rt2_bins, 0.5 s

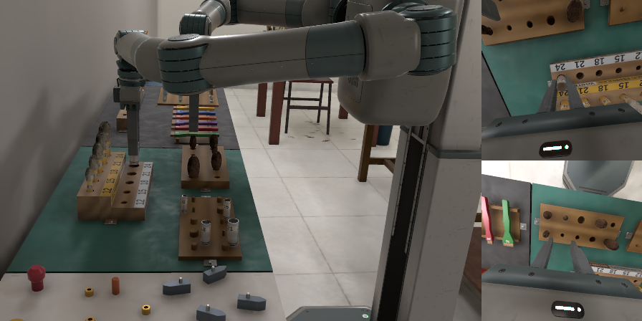R 482 -226 110, 0 0 -100, -1 100 0, 44. L 632 -110 77, 0 0 -100, -1 100 0, 23. Base. Camera 489 1169 522, -10 -93 -34, -100 8 5

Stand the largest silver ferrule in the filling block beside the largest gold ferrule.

0 128 128 128 128 128 128 167 129 128 114 128 128 128 255 128 128 128
